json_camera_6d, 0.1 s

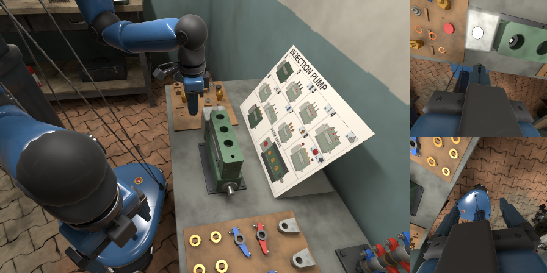R -148 181 383, -3 67 74, -56 61 -57, 94. L -38 -89 660, -3 67 74, 17 73 -66, 5. Base. Camera 590, 3 -67 -74
{"right": {"position": [-0.148, 0.181, 0.383], "rotation": [0.831, 0.428, -0.355, -0.555, 0.605, -0.570], "gripper": 0.094}, "left": {"position": [-0.038, -0.089, 0.660], "rotation": [0.985, -0.108, 0.133, 0.169, 0.733, -0.658], "gripper": 0.005}, "base": [0.000, 0.000, 0.000]}

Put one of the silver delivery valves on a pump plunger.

{"right": {"position": [-0.148, 0.180, 0.382], "rotation": [0.831, 0.428, -0.355, -0.555, 0.606, -0.570], "gripper": 0.094}, "left": {"position": [-0.016, -0.087, 0.618], "rotation": [0.985, -0.106, 0.134, 0.169, 0.732, -0.660], "gripper": 0.000}, "base": [0.000, 0.000, 0.000]}
